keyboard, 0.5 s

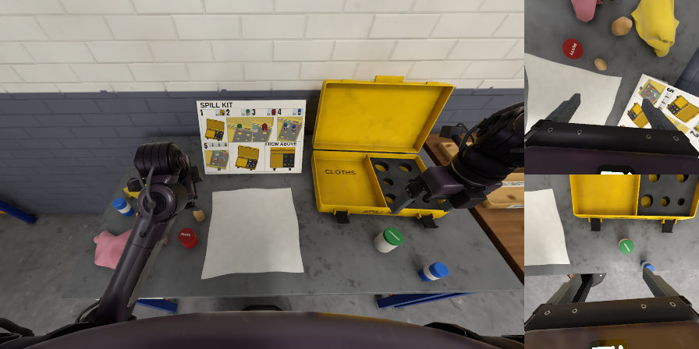R 356 399 224, -2 100 3, 100 2 5, 110. L -197 483 333, 0 94 34, -28 -33 90, 110. Base. Head 0 52. Camera 697, 0 78 62, 100 0 0

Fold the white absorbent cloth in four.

R> a18 f26 w39 i11 q16 j3
